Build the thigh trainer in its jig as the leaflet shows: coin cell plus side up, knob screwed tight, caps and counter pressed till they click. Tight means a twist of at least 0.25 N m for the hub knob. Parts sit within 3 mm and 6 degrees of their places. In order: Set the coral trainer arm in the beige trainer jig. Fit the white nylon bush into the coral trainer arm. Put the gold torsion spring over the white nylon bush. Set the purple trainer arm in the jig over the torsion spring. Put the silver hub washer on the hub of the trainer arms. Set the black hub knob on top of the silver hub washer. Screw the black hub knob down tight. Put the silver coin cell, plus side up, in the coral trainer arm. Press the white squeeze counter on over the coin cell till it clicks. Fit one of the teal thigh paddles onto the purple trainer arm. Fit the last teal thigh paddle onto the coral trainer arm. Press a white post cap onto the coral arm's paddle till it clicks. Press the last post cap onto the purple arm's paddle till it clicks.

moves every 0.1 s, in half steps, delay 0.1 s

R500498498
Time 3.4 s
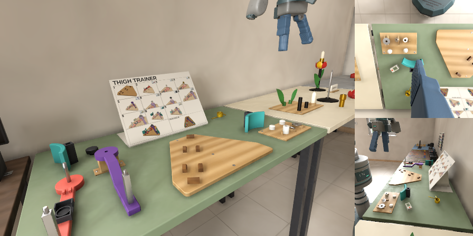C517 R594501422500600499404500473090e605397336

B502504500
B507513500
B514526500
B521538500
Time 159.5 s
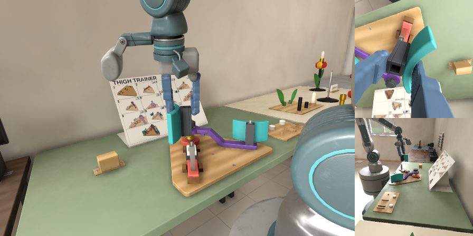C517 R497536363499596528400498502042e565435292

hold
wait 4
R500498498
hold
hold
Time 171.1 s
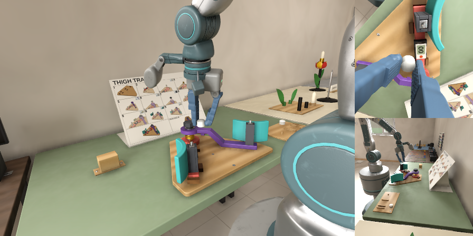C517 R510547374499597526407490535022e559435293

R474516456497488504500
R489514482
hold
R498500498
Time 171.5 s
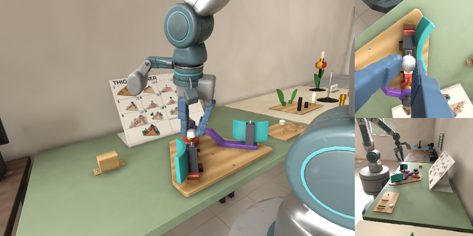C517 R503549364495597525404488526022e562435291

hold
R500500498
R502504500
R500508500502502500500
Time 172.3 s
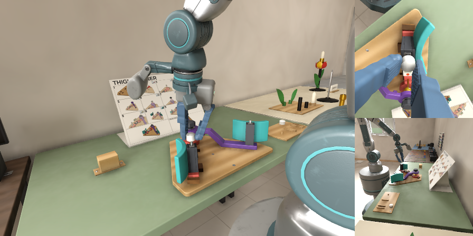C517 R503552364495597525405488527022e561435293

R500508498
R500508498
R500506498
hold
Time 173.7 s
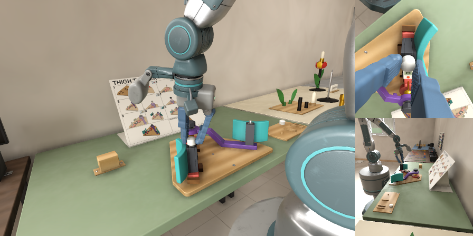C517 R503555364495597525405488527022e560434294

R500516500
R502518500
R502522500
R502526502
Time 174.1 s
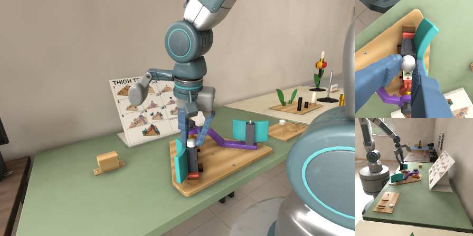C517 R503556364495597525404488527022e558434296

R502528502
R500526502
R500516500
R498504500
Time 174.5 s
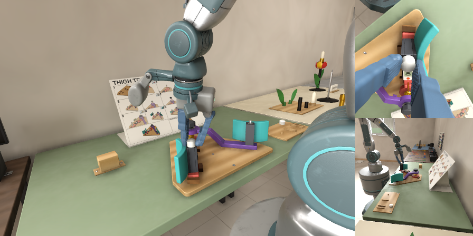C517 R503556364495597525404488527022e558434296

R498496498
R498490498
hold
hold
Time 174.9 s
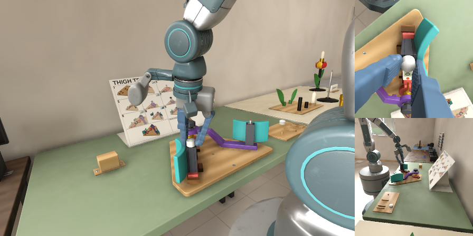C517 R503556364495597525405488527022e559435295

hold
R501496496
R501500496502502500500
hold
R500498498500500500512
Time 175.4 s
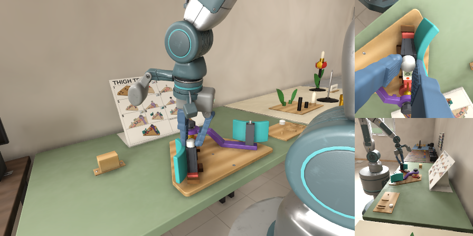C517 R503556364494596526405487528022e559434295

hold
hold
hold
hold
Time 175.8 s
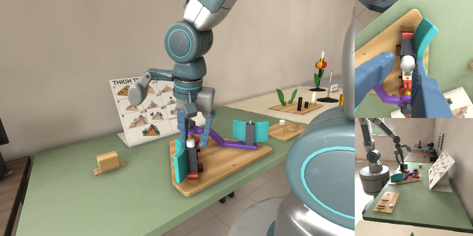C517 R503556364494596526405487527034e559434295

hold
R500498498
R498492500
R498464500
R505436505502502500500
R531442541504508501500
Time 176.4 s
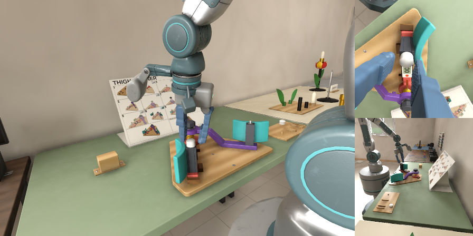C517 R502552364495597526405487528034e560435294

R559466583504512503506
R575486604506514503500
R583492606508512502500
R588496601508512500500
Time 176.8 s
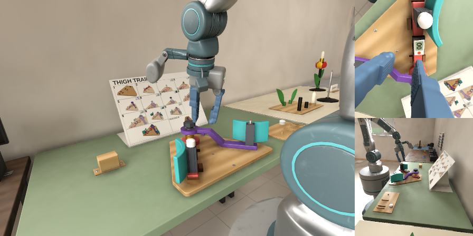C517 R514545381494596529408484535038e559435291

R593498598507512497500
R596500592507510497500
R598500591509508496500
R603498588509506496500
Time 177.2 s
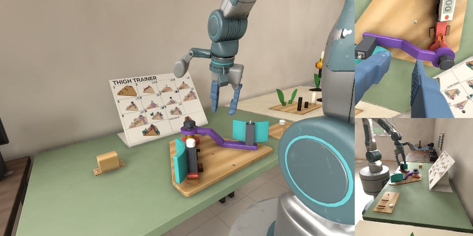C517 R532545401496595532410483540040e553434300

R604500584507504495500
R607502580507502495500
R609504579507500493500
R611504577505498493500
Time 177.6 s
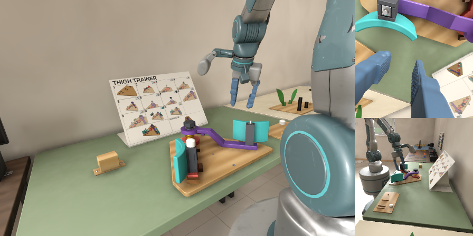C517 R553545419498593536411482541040e552435313

R612506573505496493500
R613510569505494493500
R613512567504494493500
R614516565504492493500
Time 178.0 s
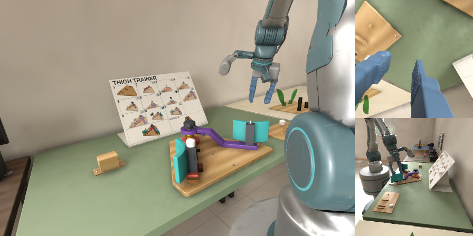C517 R576547434500592539408484537040e558437327

R612522563504488493500
R613530557504486493500
R610540552502484492500
R597562546501484494500
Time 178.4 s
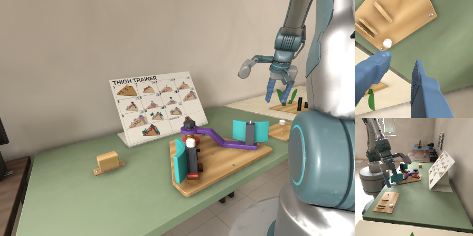C517 R599552447500592540405488528040e568444343

R579578536501486494500
R549578520
R519562506501498496500
R502534498
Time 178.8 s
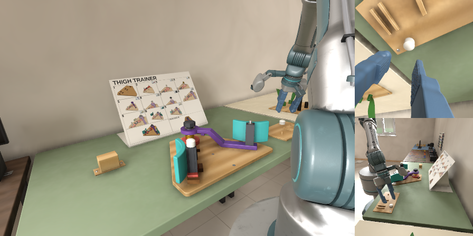C517 R613567454499592540403490520040e579454356

R498512498
hold
hold
R498498498500500500492
hold
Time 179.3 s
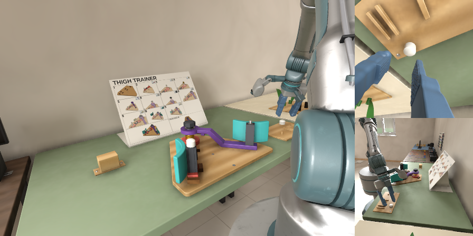C517 R613570454500592540403491520040e580456358

hold
hold
R498508500
R496528501
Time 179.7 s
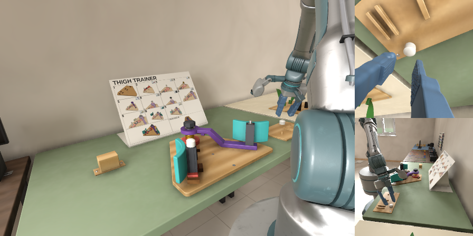C517 R613571454500592540403491520032e580456358

R494540501
R496538499
R498524498
R503510496
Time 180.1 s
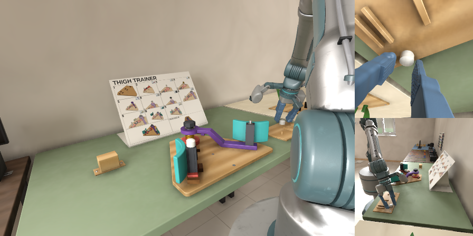C517 R612578454500592540403491520032e581458361

hold
hold
hold
R498496498500500500468
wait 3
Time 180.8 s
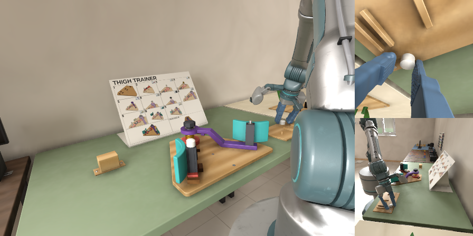C517 R613579454500592540403491520032e581459362

hold
hold
hold
hold
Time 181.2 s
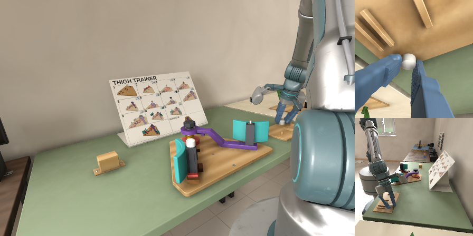C517 R613579454500592540403491520022e581459362

hold
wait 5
R497468495
R493438493
R480410480
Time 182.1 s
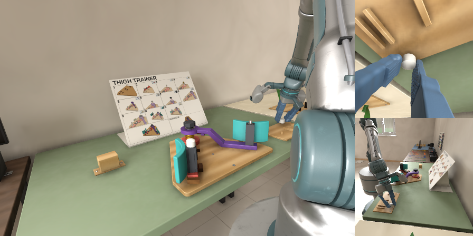C517 R613576454500592540403491520022e581458361

R464404464
R447410449
R435426436500498502500
R424444428
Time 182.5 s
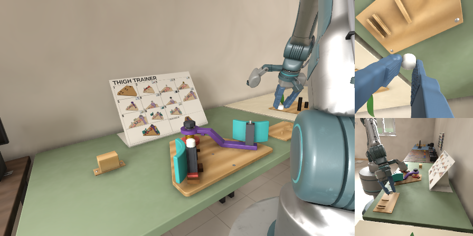C517 R604557446500591541403491520022e573448348

R419458423
R416468418498498502500
R414476418498496502500
R414482418500494502500
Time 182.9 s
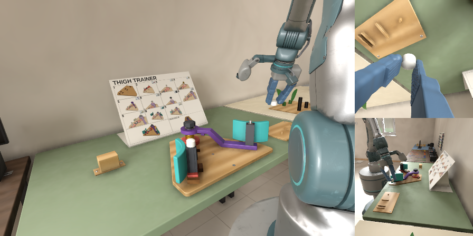C517 R588549430499591540402490519022e563439331

R412486418500494502500
R413490416500492502500
R413494416498490502500
R414496418498488502500
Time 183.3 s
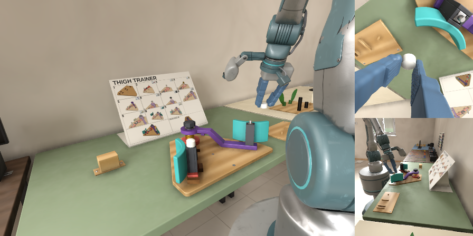C517 R570547412497591541402490515022e555435312

R419500425498488502500
R441508446500492502500
R466516467500494502500
R486514487
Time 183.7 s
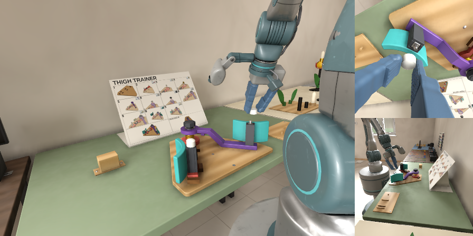C517 R556548399494591540401490508022e552434297

R495504495
hold
hold
R498502500502500500500
R496508499504500501500
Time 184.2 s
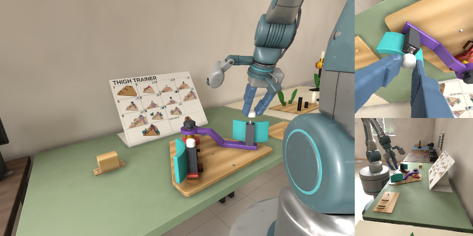C517 R555549398493592539401489507022e552434296

R496510497504500501500
R498510498
R498508498
R498508498
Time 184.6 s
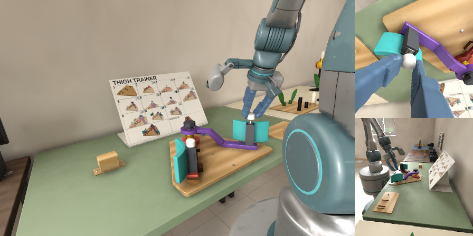C517 R554551398493591541401489507022e552434297

R500508498
R500508498
R500506498
hold
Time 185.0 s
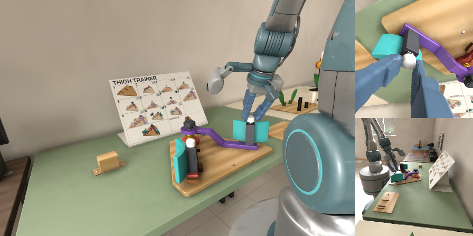C517 R554554398493591541401489507022e552434299

hold
hold
R500504500
R500512500
R500514500
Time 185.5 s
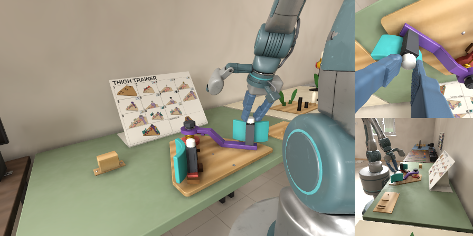C517 R554554398493591541401489507022e552434300

R500514500
R498520500
R498526502
hold
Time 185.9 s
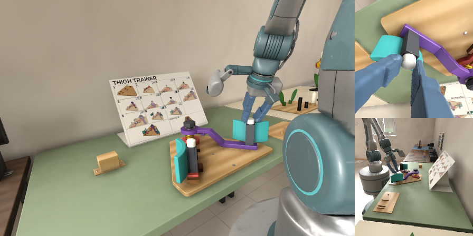C517 R554555398493591542401489507022e553434301

R498522502
R498514500
R499502496
R499496494
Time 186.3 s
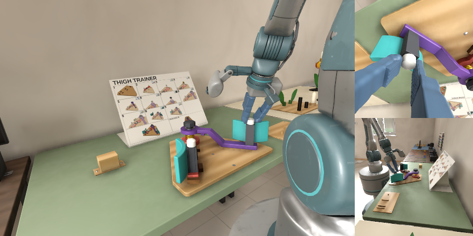C517 R554556398493591542401490507022e553434301

R499490494
R501488494
hold
hold
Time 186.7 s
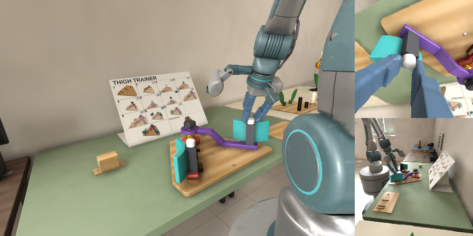C517 R555555398493591541401490507022e552434300

hold
R500498498
R500502498
hold
R500498498500500502512
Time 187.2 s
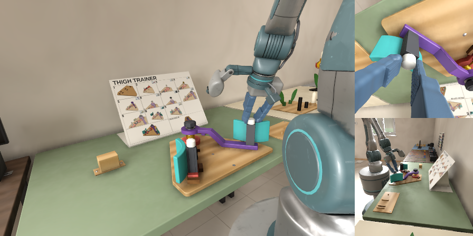C517 R555555398493591541401489507022e552434300

hold
hold
hold
hold
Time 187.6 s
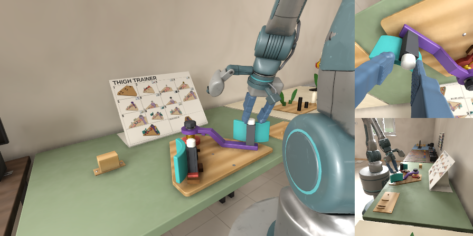C517 R555555398492591541401489507034e552434300

R498498498
R496492497500500500540
R496472497500500500540
R498448498500500500540
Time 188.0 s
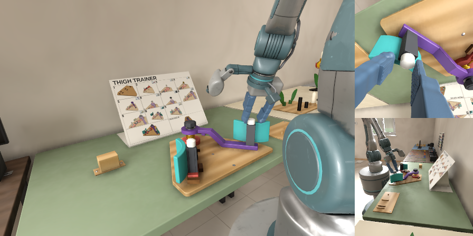C517 R554555398492591541401488507035e552434300

R498426498500500500540
R500414498
R500410498
R500412498
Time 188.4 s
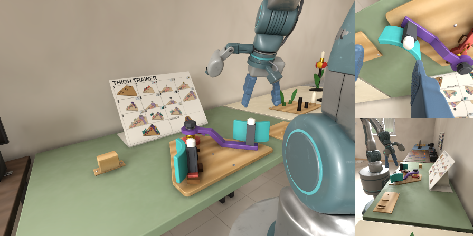C517 R554539398492591541401489507080e552435290

R498428498
R498446498
R500470498
hold
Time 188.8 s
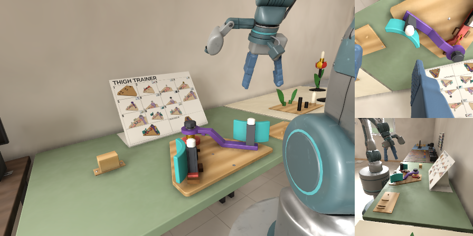C517 R554526398492591541401489507080e551436282

hold
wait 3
R500500500
hold
hold
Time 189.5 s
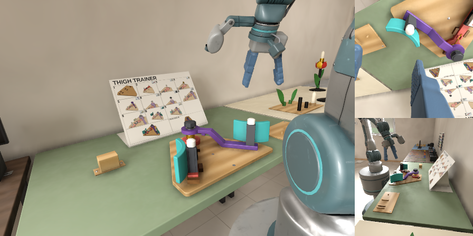C517 R554525398492591541401488507080e551436282

hold
R500516498500500498460
R503540496499500496500
R500570498
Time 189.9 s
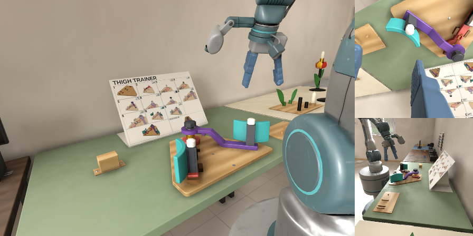C517 R554527398493591541401489507078e551436283

R500586498
R500580498
R501556496500502500500
R501526496
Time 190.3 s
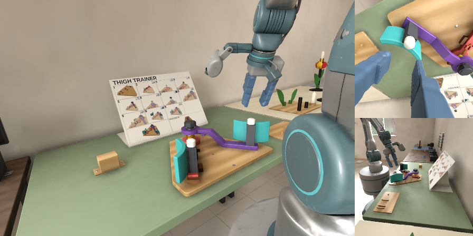C517 R554543398494591540401490507040e552435291

R499506496500500500500
hold
hold
R500498500
hold
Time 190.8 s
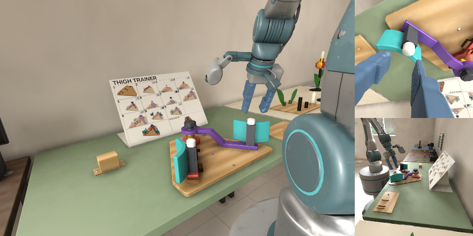C517 R554546397494591540401491508040e552434293

R500508500500500500492
R496528497
R496540497
R498536500
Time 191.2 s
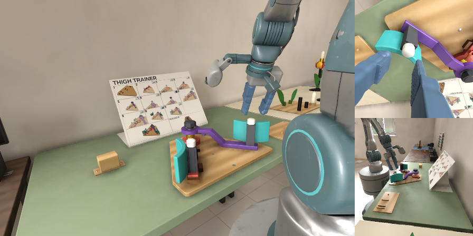C517 R554549398494592540401490508038e552434296

R500524498
R502510498
R503502496
hold
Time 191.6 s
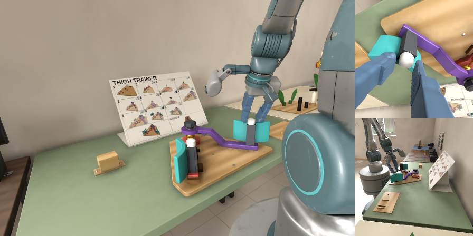C517 R554555398494592540401491508032e552434300

hold
R500498498500500500468
hold
hold
hold
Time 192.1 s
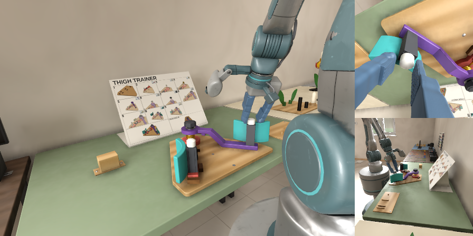C517 R554555398494592540401491508030e552434300

hold
hold
hold
R498498498
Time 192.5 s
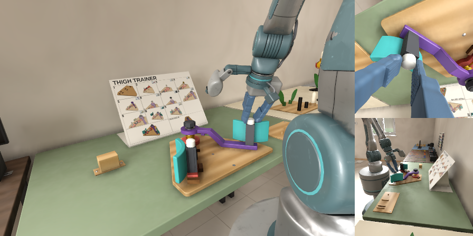C517 R554555398494591540401490508022e553434300

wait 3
R499498496
hold
R499498496500500498512
hold
hold
R498498498
hold
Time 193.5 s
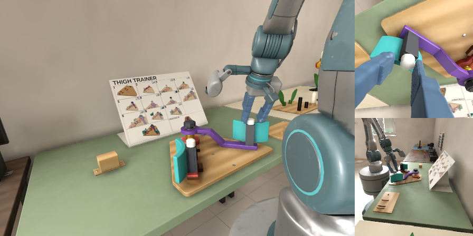C517 R554555397495591540401491508034e552434300

R498498500
R496492499500500500540
R496470497500500500540
R498446498500500500532
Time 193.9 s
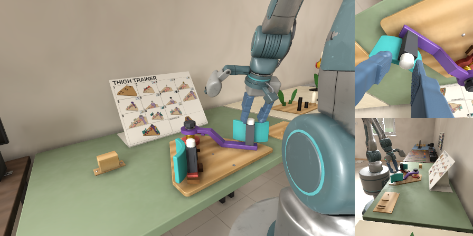C517 R554555398495592540401491508048e552434300

R500426498
R500414498
R500410498
R500412498
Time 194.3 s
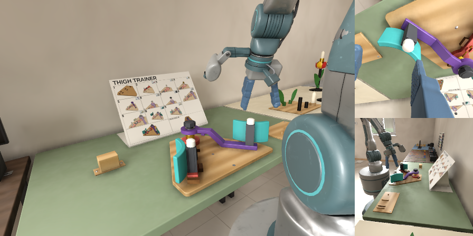C517 R553541398495592540401491508080e552435290

R500428498
R500446498
R500470500
hold
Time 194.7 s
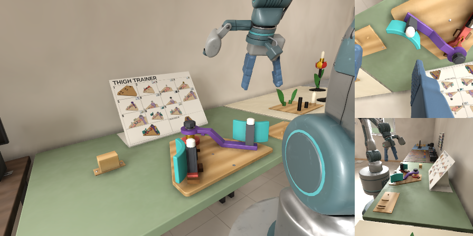C517 R553526397495592540401491508080e551436282

hold
hold
hold
hold
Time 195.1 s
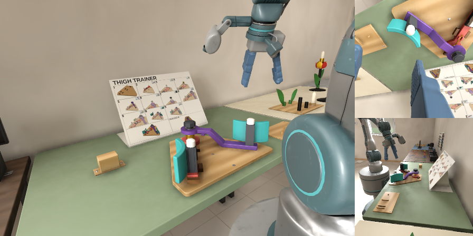C517 R553525398495592540401491508080e551436282

hold
hold
hold
hold
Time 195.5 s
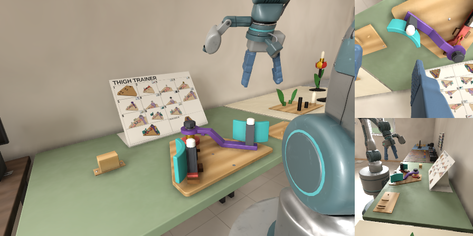C517 R553525398495592540401491508080e551436282

hold
hold
hold
hold
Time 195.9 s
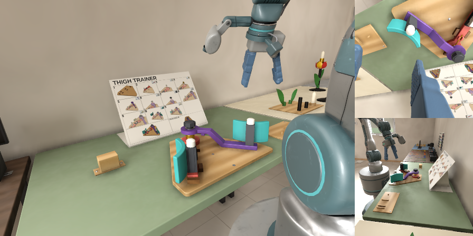C517 R553525398495592540401491508080e551436282

done
